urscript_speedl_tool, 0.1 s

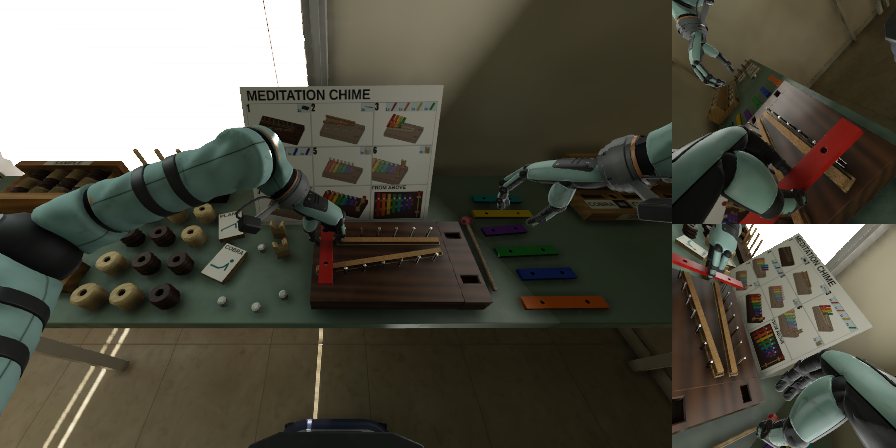R 299 283 264, 0 100 0, -57 0 82, 35, tips 13 16 105, 18 63 105, 3 63 106. L -18 361 260, 0 100 0, -100 0 0, 11, tips 13 -23 105, 12 -56 105, 5 -37 56. Base. Head 0 34. Camera 1233, 0 77 64, 100 0 0

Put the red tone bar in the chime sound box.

speedl(in_tool([0.000, 0.000, 0.000, 0.00, 0.00, 0.00]), a=5) # right
rq_move(145) # right
set_thumb([0.000, 0.000, 0.000]) # right
set_index([0.000, 0.000, 0.000]) # right
set_middle([0.000, 0.000, 0.000]) # right
speedl(in_tool([-0.001, 0.001, 0.021, 0.00, 0.00, 0.00]), a=5) # left
rq_move(255) # left
set_thumb([0.000, 0.000, 0.000]) # left
set_index([0.000, 0.000, 0.000]) # left
set_middle([0.000, 0.000, 0.000]) # left
set_base([0.000, 0.000, 0.00])
set_head([0.00, 0.00])
